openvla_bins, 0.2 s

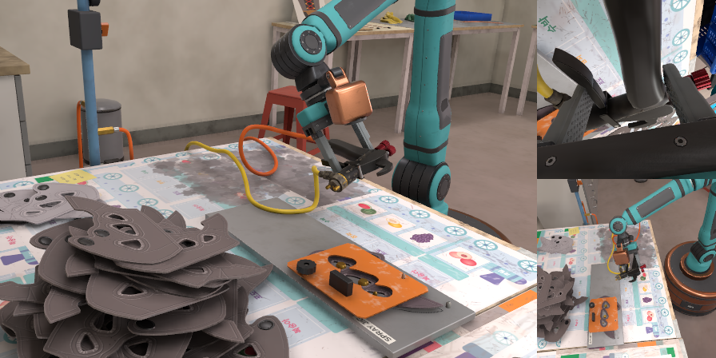R 159 -41 1072, 46 89 3, 84 -44 33, 68. Base. Camera 464, 4 -93 -36

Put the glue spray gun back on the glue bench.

120 125 166 123 107 133 136 128 128 128
